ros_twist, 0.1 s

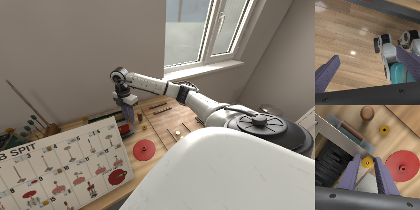R 515 -310 127, 0 0 -100, -100 -9 0, 33. L 248 279 365, 0 0 -100, 0 -100 0, 128. Base. Head -52 38. Camera 123 -68 561, 49 -62 -61, -79 -61 0

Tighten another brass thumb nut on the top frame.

right_twist: {linear: {x: 0.000, y: 0.000, z: 0.000}, angular: {x: 0.00, y: 0.00, z: 0.00}}
right_gripper: {position: 0.034}
left_twist: {linear: {x: 0.000, y: 0.000, z: 0.000}, angular: {x: 0.00, y: 0.00, z: 0.00}}
left_gripper: {position: 0.128}
cmd_vel: {linear: {x: 0.000, y: 0.000}, angular: {z: 0.00}}
head: {pan: 0.00, tilt: 0.00}
